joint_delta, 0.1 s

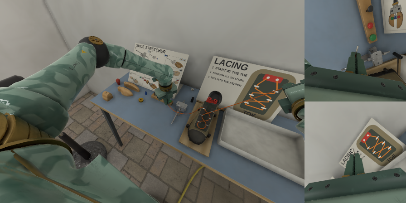R joints 51 34 -40 113 21 -72 111, 644 -190 327, 98 8 -17, -5 -75 -66, 3. L joints 101 34 -122 80 114 -62 119, 571 220 85, 13 -9 -99, 84 -52 15, 3. Torso joints 336. Base. Camera 135 43 574, 58 37 -72, 54 -84 0

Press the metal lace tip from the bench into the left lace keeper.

R494501519501521518513497 L534602514616418619615497 B500500500
